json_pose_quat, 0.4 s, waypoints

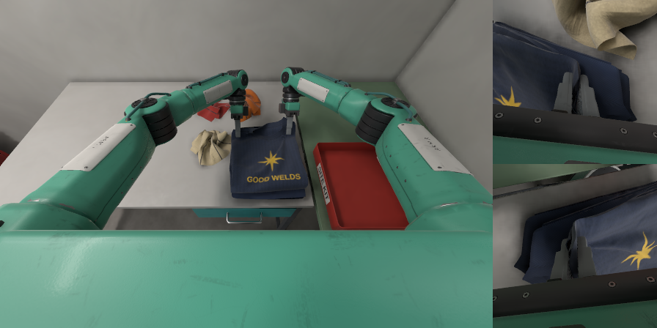R 657 -180 865, -55 -1 -83, -83 -2 55, 8. L 644 36 862, -56 -1 -83, 83 1 -56, 8. Base. Head 0 58. Camera 126 0 1452, 53 0 -85, 0 -100 0
{"right": {"position": [0.657, -0.180, 0.865], "rotation": [0.206, 0.683, -0.671, -0.204], "gripper": 0.008}, "left": {"position": [0.644, 0.036, 0.862], "rotation": [0.202, -0.672, -0.680, 0.210], "gripper": 0.008}, "base": [0.000, 0.000, 0.000], "head": [0.001, 1.011]}

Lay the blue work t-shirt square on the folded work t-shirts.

{"right": {"position": [0.665, -0.180, 0.854], "rotation": [0.203, 0.684, -0.671, -0.201], "gripper": 0.024}, "left": {"position": [0.651, 0.036, 0.853], "rotation": [0.201, -0.673, -0.682, 0.205], "gripper": 0.023}}
